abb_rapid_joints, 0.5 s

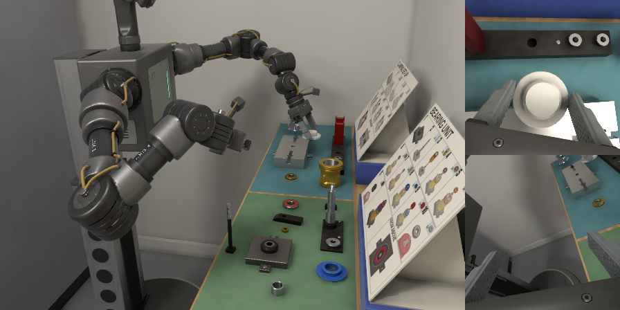R joints 33 64 -8 131 -66 37 -92, 371 -231 244, -3 91 -42, 95 -10 -28, 110. L joints 99 42 -109 103 -52 -14 -54, 626 249 97, 46 -19 -87, -38 -92 0, 67. Torso joints 738. Base. Camera 527 -1234 608, -13 92 -37, 99 12 -4
T_ROB_R: MoveAbsJ [33.2,63.9,-7.9,130.7,-66.1,37.5,-91.6], vmax, fine, tool0;
T_ROB_R: g_MoveTo 110.0;
T_ROB_L: MoveAbsJ [99.1,42.2,-108.7,103.1,-52.1,-14.4,-54.4], vmax, fine, tool0;
T_ROB_L: g_MoveTo 67.3;
Set_torso [737.7];
Set_base [0.0,0.0,0.0];

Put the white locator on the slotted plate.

T_ROB_R: MoveAbsJ [33.3,63.9,-8.0,130.6,-66.3,37.5,-91.8], vmax, fine, tool0;
T_ROB_L: MoveAbsJ [99.8,47.5,-110.5,117.9,-53.5,-21.2,-47.4], vmax, fine, tool0;
T_ROB_L: g_MoveTo 57.4;
